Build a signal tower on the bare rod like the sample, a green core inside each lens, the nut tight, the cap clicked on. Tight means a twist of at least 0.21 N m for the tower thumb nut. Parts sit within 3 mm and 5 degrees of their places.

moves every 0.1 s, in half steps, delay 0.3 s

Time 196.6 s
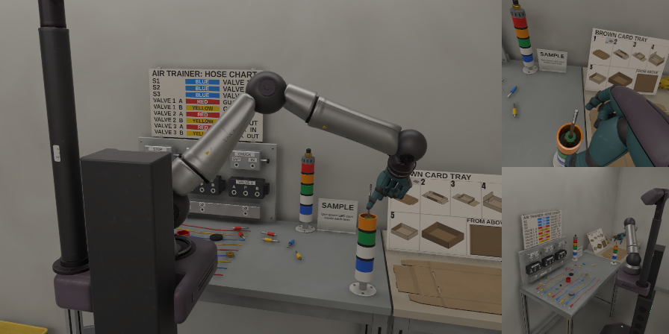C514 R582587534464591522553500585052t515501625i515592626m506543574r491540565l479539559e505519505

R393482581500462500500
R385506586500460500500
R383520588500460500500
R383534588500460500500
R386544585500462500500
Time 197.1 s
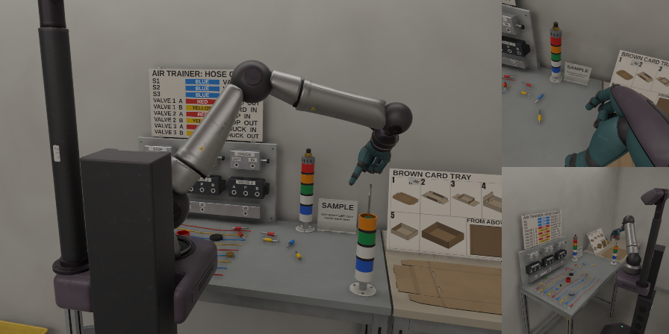C514 R564581548460591513531500595052t515501625i515592626m506544574r491540566l479539560e495513508

R388554584500464500500
R391562582500466500500e475500537
R395570579501468502500
R399576579501470502500
R401580578500474500500
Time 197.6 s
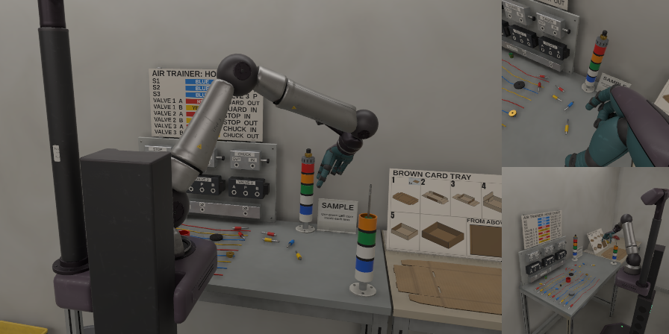C514 R542591565458591503506500600052t515501625i515592626m506544574r491540566l479539560e488510514

R402582577500478500500
R402580577500480500500
R402580577500482500500
R401578578500484500500
R401578578502486499500e483526552
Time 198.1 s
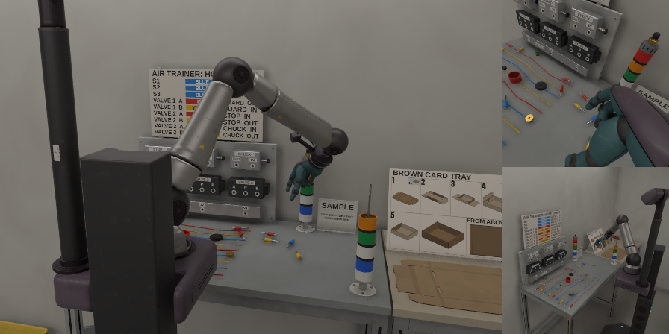C514 R523607581458590495489500599052t515501625i515592626m506544574r491540566l479539560e485513522

R401576578502488499500
R399574579500490500500
R399572579
R399572579500494500500
R399570579
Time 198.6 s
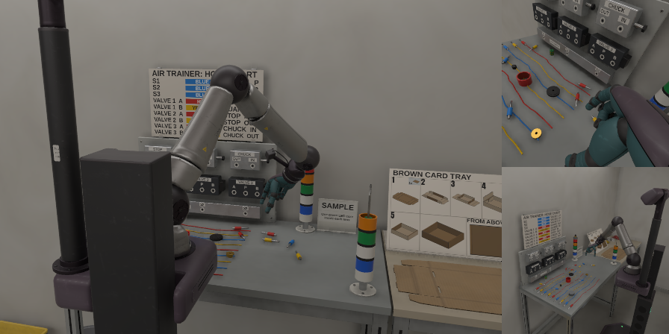C514 R503622596458590491480500598052t515501625i515592626m506544574r491540566l479539560e482518532

R397570580502496499500
R397570580e473544558
R397570580e469550561
R401566578
R405562574
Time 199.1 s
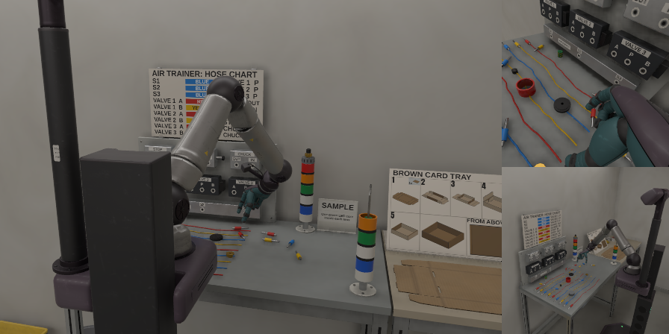C514 R486635611459590490477500597052t515501625i515592626m506544574r491540566l479539560e479526542

R422552563
R437540549
R462524529
hold
hold
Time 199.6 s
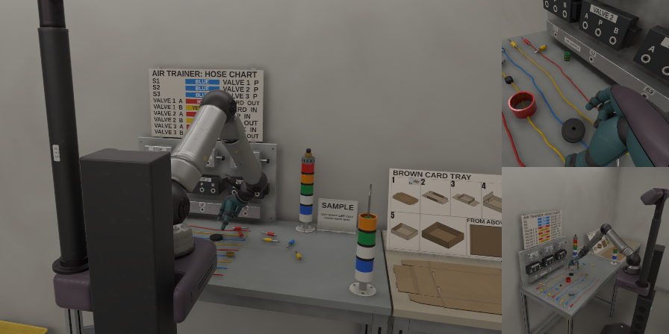C514 R467648626459591490477501597052t515501625i515592626m506544574r491540566l479539560e473535552

hold
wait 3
R503500498
hold
hold
hold
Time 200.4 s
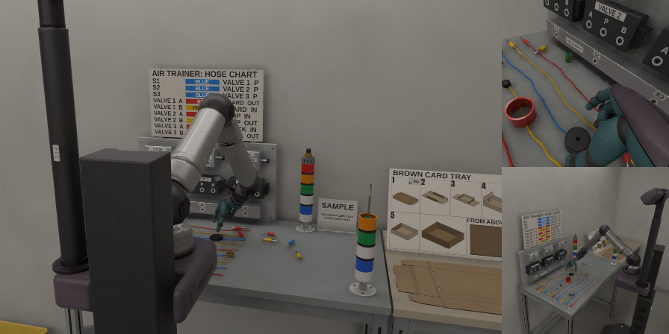C514 R466649627459591490477500597052t515501625i515592626m506544574r491540566l479539560e473536553

hold
R500516497t500504500i500497500
R500532497
R500548497
R500552497t500504500i500497500
R500548497i500497500
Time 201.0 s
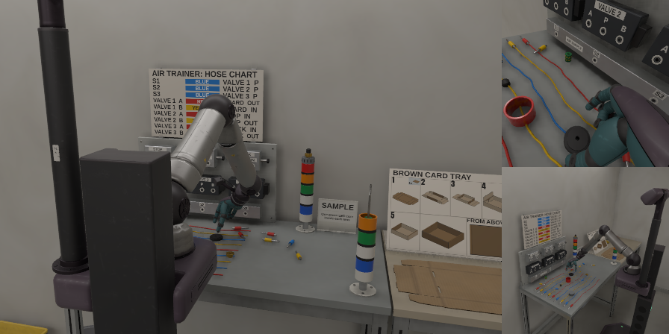C514 R466651627459591490477500597048t515503625i515590626m506544574r491540566l479539560e473538554

R500536497t500503500
R500522497t500503500i500497500e500520510
Rt500503500i500497500
R499504498t500503500i500497500
Rt500503500i500497500
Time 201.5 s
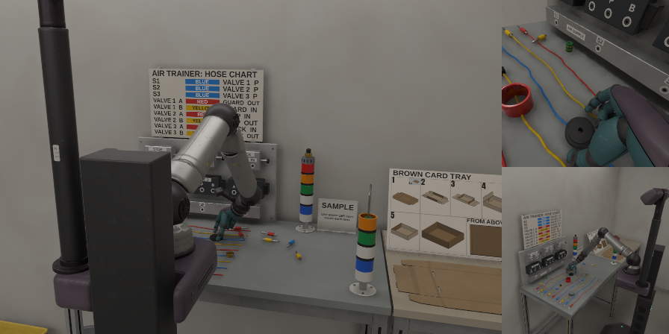C514 R466659627459591490477500597042t515507625i515586626m506544574r491540566l479539560e476544556

Rt500503500i500496500
Rt500503500
Rt500503500i500496500
Rt500503500i500495500
Rt500503500i500495500
Rt500504500i500494500
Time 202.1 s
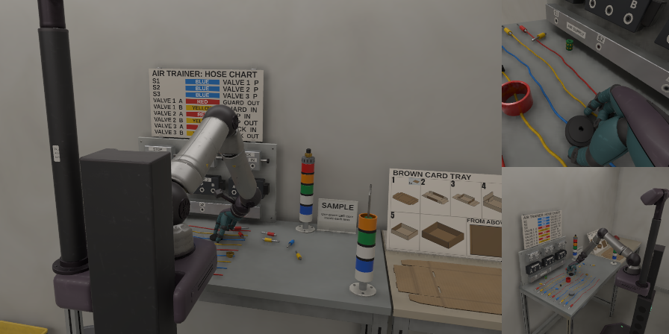C514 R466660627459591490477500597035t515512625i515580626m506544574r491540566l479539560e475544557

Rt500504500i500494500
Rt500504500i500497500
Ri501495499
Rt500508499i501491498m500500498r500500498l500501498
Rt501512498i502487497m500500497r500500497l501500497
Ri501488498m500500497
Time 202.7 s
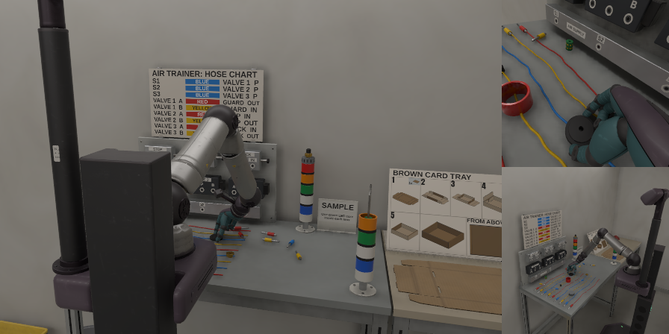C514 R466660627459591490477500597029t515515625i515575626m506544574r491540566l479539560e475544557

Rt501513498i501488498m500500497r500500497l501500497
Rm500500497r500500497
Rm500500497l500500498
Rm500500497r499500497l500500498
R500494497t500511499i501489498m500500497l500500498
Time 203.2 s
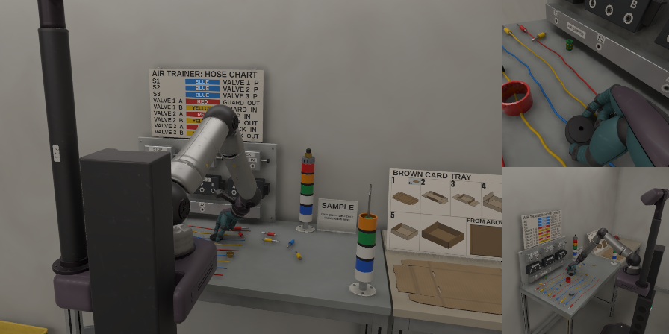C514 R466660627459591490477500597028t515516624i515573625m506544570r491540562l479539556e475544557

R504476495t500509499i501491499m500500497r500500497l500501498
R512452489t500507499i501492499m500500497r500501498l500501498
R529422475t501506499i501493499m500501498
R546400460500502500500i501494499m500501500r500502500l500501500
R567392445500506500500t501505500m500500502
R580392433500512500500i500495499r500501501l500500502e505418438
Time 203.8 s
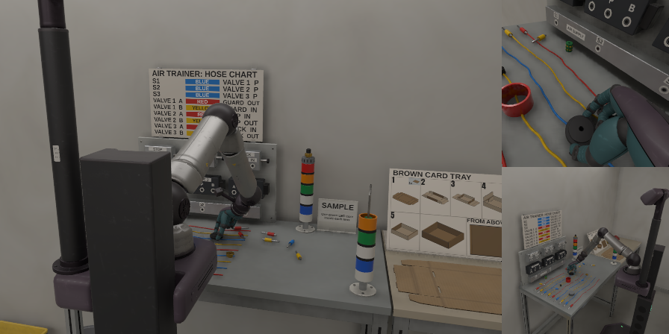C514 R467656626459591490478500597028t515515624i515574626m506544564r490540558l479540552e475540555

R592400425500516500500t500505500m500500502r499500502e507424434
R595406420500518500500m500500502e506430432
R602414416498522501500i500496500e510438431
R602418413498524501500r500500501l501499501e509444433
R604420412498526501500m500500501e507448434
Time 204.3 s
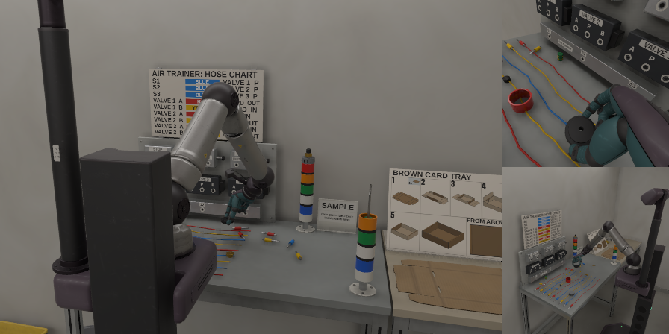C514 R481636615459591494484500599029t515515625i515574625m506544566r490541559l478541554e476524542

R604422412500528500500i501495499e504454433
R604422412500528500500e501458436
R604422412500530500500t500504499m500500501e499462440
R604420412500530500500r500500501
R602420413500532500500
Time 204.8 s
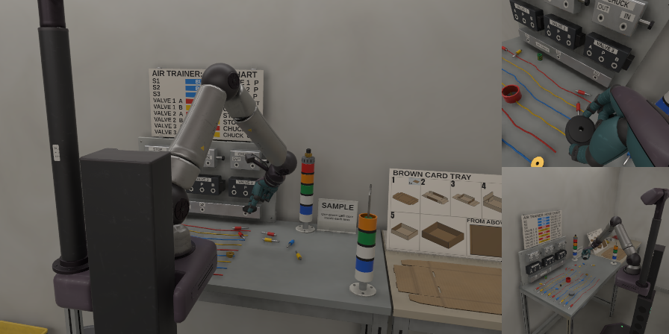C514 R501620599458591501501500600029t515515625i515574626m506544568r490541561l479540555e477513528

R602418413498532501500
R601416414498532501500
R602414416500530500500
R599414415500530500500
R599412415500530500500
